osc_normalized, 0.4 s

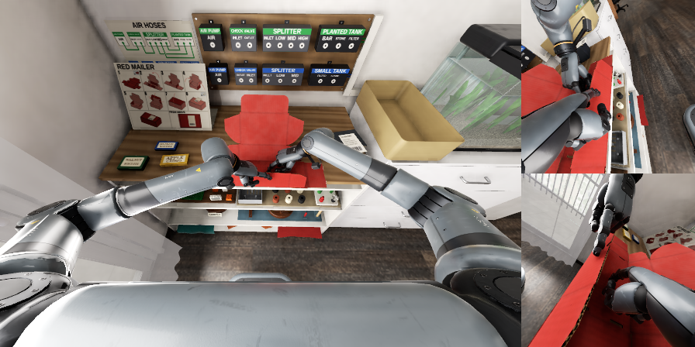R 563 -101 810, 0 0 -100, 19 98 0, 0, tips 36 77 95, 30 113 119, 6 40 65, -13 38 59. L 461 55 851, -9 15 -99, -48 86 17, 0, tips 34 -82 88, 33 -142 96, 6 -41 64, -13 -37 59. Base. Head 0 55. Camera 118 1 1424, 58 0 -82, 0 -100 0

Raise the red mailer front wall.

[0.000, 0.000, 0.000, 0.000, 0.000, 0.000, 1.00, 0.000, 0.000, 0.000, -0.001, -0.015, 0.002, 0.000, 0.000, 0.000, 0.000, 0.000, 0.000, 0.198, 0.006, -0.035, 0.103, 0.048, -0.105, 1.00, 0.000, 0.000, 0.000, 0.000, 0.018, 0.026, 0.000, 0.000, 0.000, 0.000, 0.000, 0.000, 0.000, 0.000, 0.000, 0.000, 0.000]
